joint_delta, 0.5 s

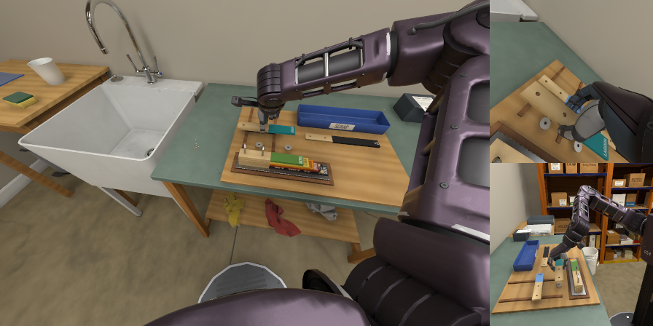R joints 126 36 -129 112 72 -66 99, 527 -146 966, -1 2 -100, 94 -35 -1, 29, tips 12 18 104, 20 59 106, 6 59 105, -9 35 47, -18 35 43. Torso joints 590. Base. Camera 125 -16 1305, 61 -11 -79, -18 -98 0

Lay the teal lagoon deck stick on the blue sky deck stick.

R336450557246472565369485t502517496i499491498m500491497r500500500l500500500 B500500500
